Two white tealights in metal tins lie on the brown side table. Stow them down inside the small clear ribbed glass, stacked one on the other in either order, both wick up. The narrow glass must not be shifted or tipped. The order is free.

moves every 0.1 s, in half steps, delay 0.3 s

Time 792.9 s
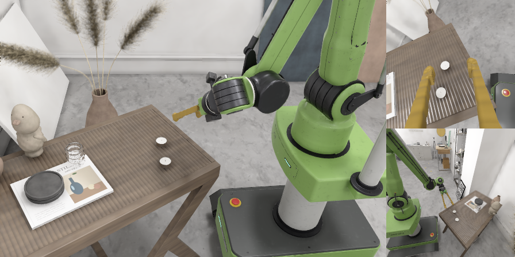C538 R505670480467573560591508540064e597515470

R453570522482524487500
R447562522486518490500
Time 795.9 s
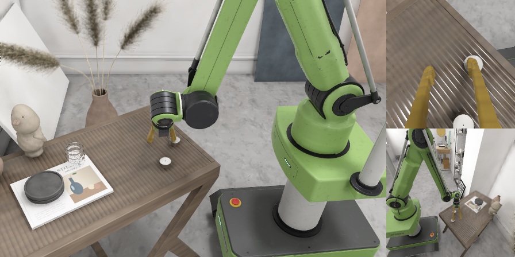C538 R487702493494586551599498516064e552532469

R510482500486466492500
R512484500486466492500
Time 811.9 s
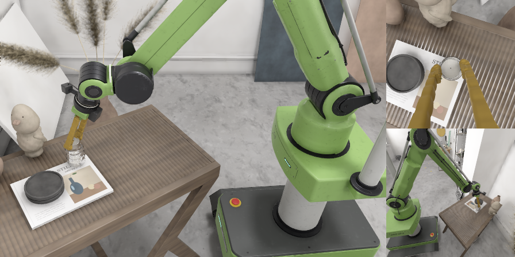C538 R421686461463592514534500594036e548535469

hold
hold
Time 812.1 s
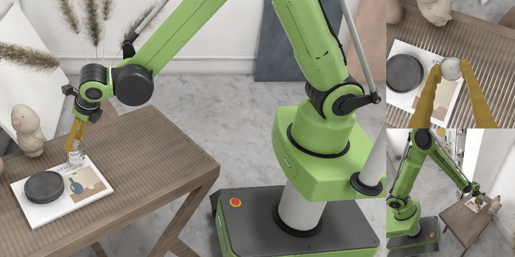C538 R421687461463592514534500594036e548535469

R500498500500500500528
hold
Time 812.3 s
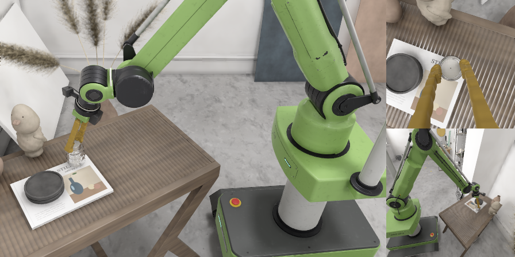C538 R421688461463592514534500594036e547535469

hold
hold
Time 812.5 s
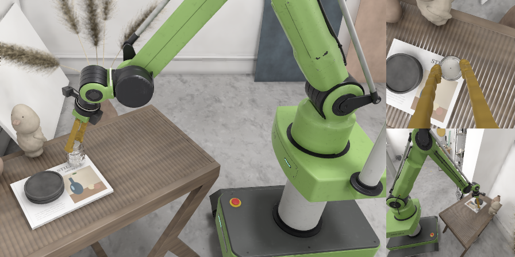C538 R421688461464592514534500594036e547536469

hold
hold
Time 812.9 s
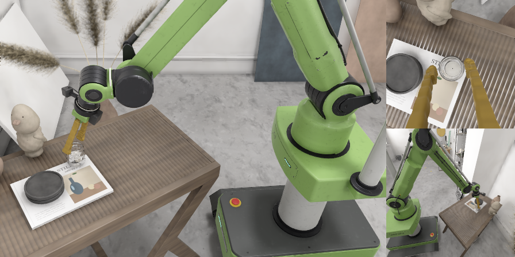C538 R420688461464592514534500594063e547536469

R502488500
R504476500
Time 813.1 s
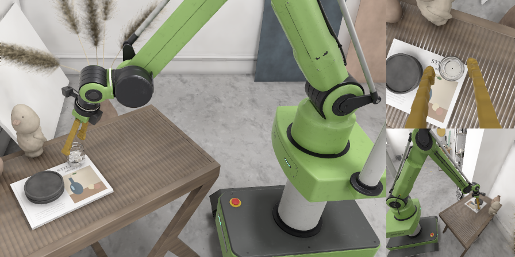C538 R420688461464592514534500594064e547536469

R508458498
R512442496
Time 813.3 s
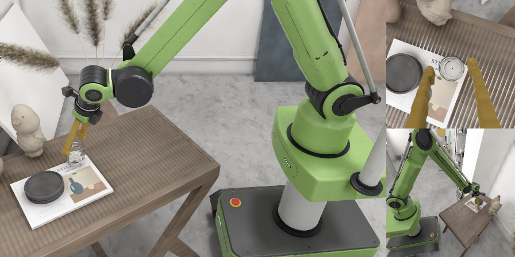C538 R420687461464592514534500594064e548535469

R520432493
R526430491
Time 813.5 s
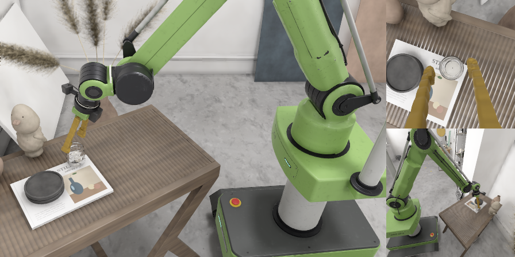C538 R421685461464592514534500594064e549534469

R532434489
R534440489
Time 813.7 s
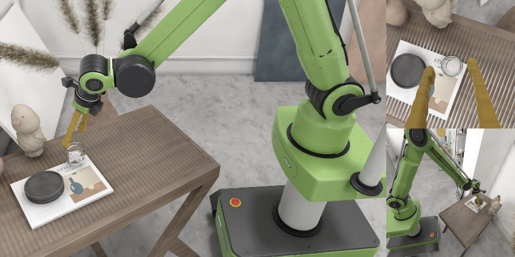C538 R423676460464592514534500594064e556530470

R530454489
R524468491
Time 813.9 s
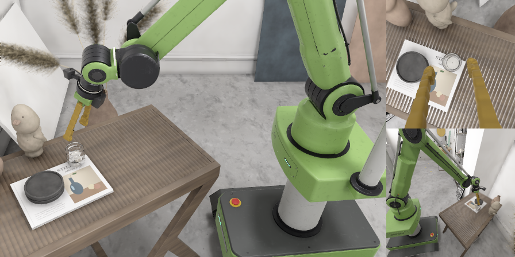C538 R426669459464592514535500594064e563526470

R514480496
hold
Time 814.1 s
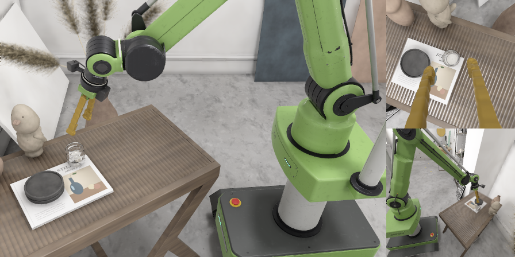C538 R429664458464592514534500594064e568524471

hold
hold
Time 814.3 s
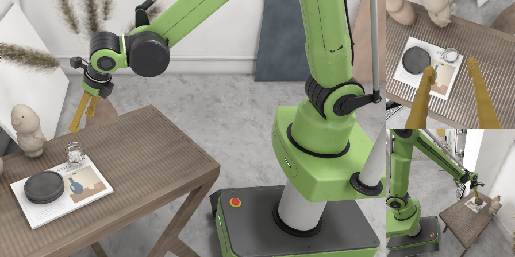C538 R431661457464592514534500594064e570523471

hold
hold
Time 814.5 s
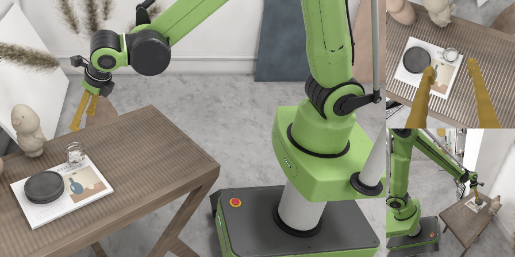C538 R431661457464592514534500594064e570523471

hold
hold
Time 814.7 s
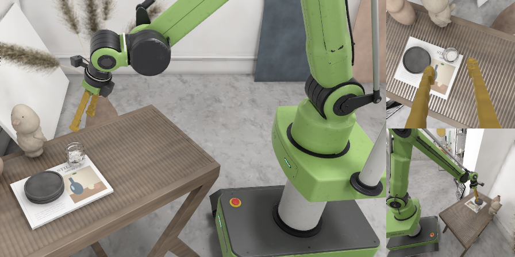C538 R431661457464592514534500594064e570523471

hold
hold
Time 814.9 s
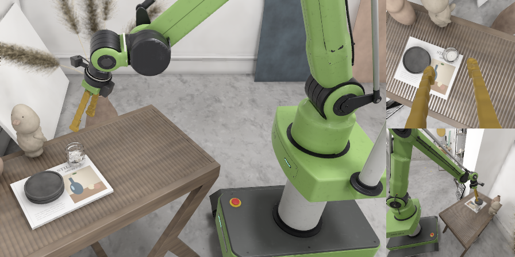C538 R431661457464592514534500594064e570523471

hold
hold
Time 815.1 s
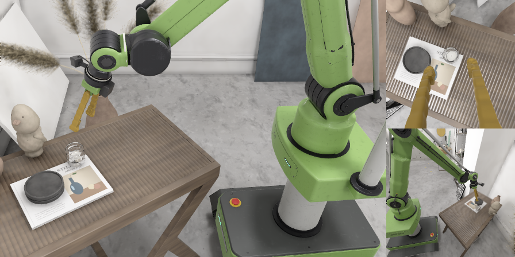C538 R431661457464592514534500594064e570523471

done
